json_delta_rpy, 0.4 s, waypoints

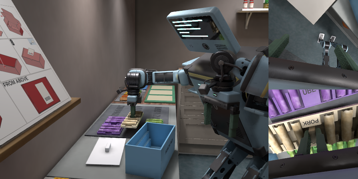R 450 -286 79, 3 2 -100, -52 -86 -3, 14. L 401 357 230, 0 0 -100, 0 -100 0, 110. Base. Camera 940 996 519, -35 -91 -21, -93 36 0

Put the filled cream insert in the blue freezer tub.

{"right": {"position": {"x": 6.4, "y": 38.4, "z": 49.7}, "rotation": {"roll": 0.4, "pitch": -0.1, "yaw": -0.9}, "grip": 0.10}, "left": {"position": {"x": -0.1, "y": 0.0, "z": -0.3}}}
